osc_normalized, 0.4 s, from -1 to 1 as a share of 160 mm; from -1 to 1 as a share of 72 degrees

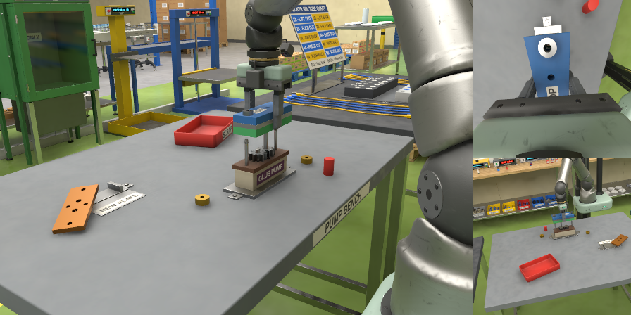R 494 -327 144, 0 0 -100, -100 0 0, 56. Base. Camera 6 487 383, 54 -78 -32, -83 -56 -1

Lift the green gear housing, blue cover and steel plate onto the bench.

[-0.453, 0.002, -0.124, 0.000, 0.000, 0.000, 0.17, 0.000, 0.000, 0.000]
